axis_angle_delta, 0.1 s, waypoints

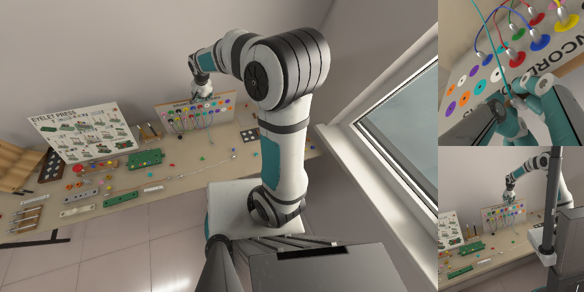R 621 219 270, 30 4 -95, 95 13 30, 38, tips 0 28 100, 16 -5 146, 16 21 146, -16 21 146, -15 -5 146. Base. Camera 7 183 837, 48 -4 -88, -8 -100 0

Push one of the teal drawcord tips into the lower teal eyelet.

position: -0.1 -0.1 0.1; rotation: -0.34 0.89 0.30 0.1; gripper: 3.9; thumb: 0.0 0.0 0.1; index: 0.1 0.0 -0.1; middle: 0.0 0.0 0.0; ring: 0.0 0.0 0.0; little: -0.1 0.0 0.0
base: 0.0 0.0 0.0
